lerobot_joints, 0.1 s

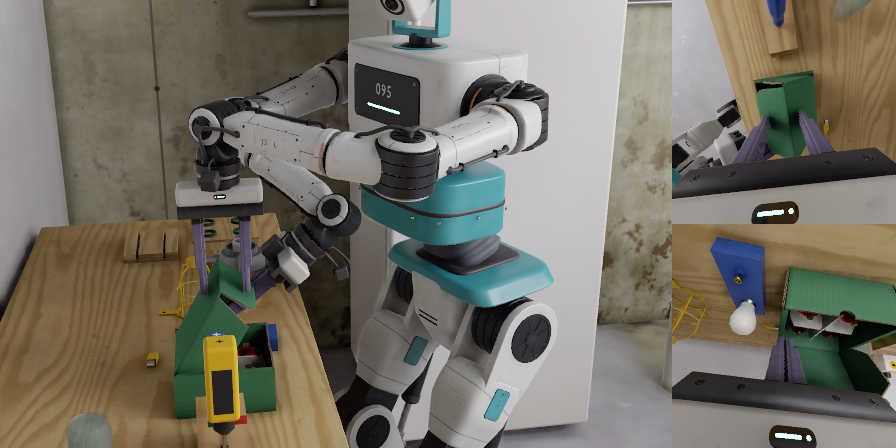R joints 81 -7 -112 93 -140 102 130, 483 19 101, 71 -29 -64, 38 92 0, 2. L joints 87 22 -82 82 87 -97 -54, 511 94 191, 0 0 -100, 92 -40 0, 54. Torso joints 324. Base. Camera 1025 1291 744, -49 -81 -33, -86 52 -1
{"right_j1.pos": 80.9, "right_j2.pos": -7.5, "right_j3.pos": -112.1, "right_j4.pos": 93.0, "right_j5.pos": -139.9, "right_j6.pos": 102.2, "right_j7.pos": 129.7, "right_grip.pos": 2, "left_j1.pos": 87.1, "left_j2.pos": 22.3, "left_j3.pos": -82.0, "left_j4.pos": 82.2, "left_j5.pos": 86.6, "left_j6.pos": -96.8, "left_j7.pos": -53.8, "left_grip.pos": 42, "t1.pos": 324.4, "forward.pos": 0.0, "left.pos": 0.0, "turn_left.pos": 0.0}

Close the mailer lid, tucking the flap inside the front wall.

{"right_j1.pos": 80.9, "right_j2.pos": -7.1, "right_j3.pos": -111.8, "right_j4.pos": 93.2, "right_j5.pos": -139.8, "right_j6.pos": 101.7, "right_j7.pos": 129.8, "right_grip.pos": 0, "left_j1.pos": 86.0, "left_j2.pos": 21.0, "left_j3.pos": -82.6, "left_j4.pos": 79.7, "left_j5.pos": 85.4, "left_j6.pos": -95.3, "left_j7.pos": -55.1, "left_grip.pos": 33, "t1.pos": 324.2, "forward.pos": 0.0, "left.pos": 0.0, "turn_left.pos": 0.0}
